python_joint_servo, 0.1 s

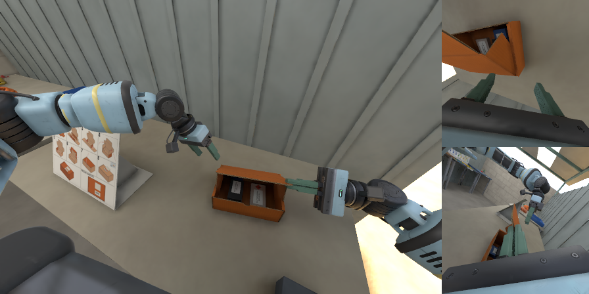R joints 78 49 -62 100 157 -52 42, 475 -86 210, -11 99 3, 67 5 74, 2. L joints 129 49 -103 103 102 -60 34, 549 178 182, 18 -38 -91, 32 90 -31, 78. Torso joints 400. Base. Camera 197 24 534, 73 22 -64, 28 -96 0
right.servo_j([1.359, 0.859, -1.075, 1.741, 2.733, -0.908, 0.734])
right.gripper.move(0.002)
left.servo_j([2.255, 0.852, -1.792, 1.794, 1.788, -1.051, 0.602])
left.gripper.move(0.078)
torso.move(0.400)
base.move(0.000, 0.000, 0.000)

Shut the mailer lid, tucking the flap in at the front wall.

right.servo_j([1.364, 0.859, -1.079, 1.740, 2.728, -0.908, 0.740])
right.gripper.move(0.000)
left.servo_j([2.172, 0.689, -1.721, 1.472, 2.003, -1.190, 0.308])
left.gripper.move(0.094)
